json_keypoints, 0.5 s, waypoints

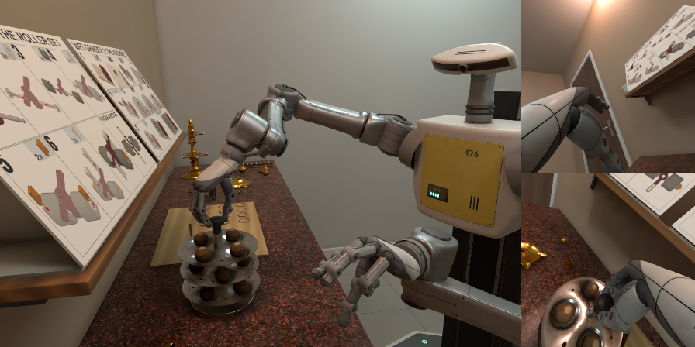R 732 -206 218, -1 0 -100, 100 0 -1, 28, tips 15 29 134, 26 74 135, 6 74 135, -10 44 67. L 722 213 237, 89 2 -46, -44 -23 -87, 104, tips 9 10 133, 25 -111 135, 7 -113 136, -11 -44 71. Base. Camera 1027 575 558, -46 -85 -27, -87 49 -5
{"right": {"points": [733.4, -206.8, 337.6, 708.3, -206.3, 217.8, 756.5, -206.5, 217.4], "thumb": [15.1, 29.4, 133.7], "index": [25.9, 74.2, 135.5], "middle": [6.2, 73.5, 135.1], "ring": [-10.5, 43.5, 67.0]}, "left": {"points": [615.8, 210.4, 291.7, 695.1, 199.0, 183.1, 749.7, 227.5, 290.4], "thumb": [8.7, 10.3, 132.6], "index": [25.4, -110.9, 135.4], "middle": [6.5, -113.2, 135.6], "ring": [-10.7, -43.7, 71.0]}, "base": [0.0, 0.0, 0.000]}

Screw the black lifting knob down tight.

{"right": {"points": [732.8, -204.9, 337.8, 724.0, -190.3, 217.7, 741.1, -220.0, 217.8], "thumb": [15.0, 35.5, 132.9], "index": [25.1, 67.8, 134.6], "middle": [6.6, 68.4, 134.4], "ring": [-10.5, 44.5, 62.1]}, "left": {"points": [615.6, 210.8, 291.8, 695.0, 199.5, 183.1, 749.5, 227.8, 290.5], "thumb": [8.6, 10.3, 133.1], "index": [26.1, -112.8, 134.6], "middle": [6.1, -112.7, 135.8], "ring": [-10.7, -43.6, 70.8]}, "base": [0.0, -0.1, 0.000]}
